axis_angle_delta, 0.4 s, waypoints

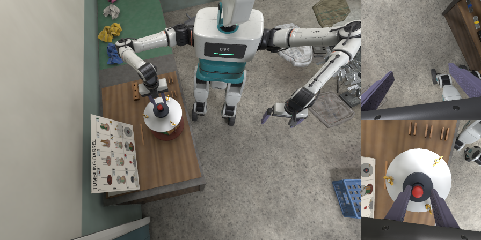R 420 -302 301, 0 0 -100, -38 93 0, 45. L 429 311 240, 0 0 -100, 0 -100 0, 128. Base. Camera 860 -25 1163, -38 -16 -91, -18 98 -10

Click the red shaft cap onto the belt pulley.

right position: -7.3 1.2 2.8; rotation: -0.15 -0.99 0.06 0.2; gripper: 5.7
left position: 0.0 0.0 0.0
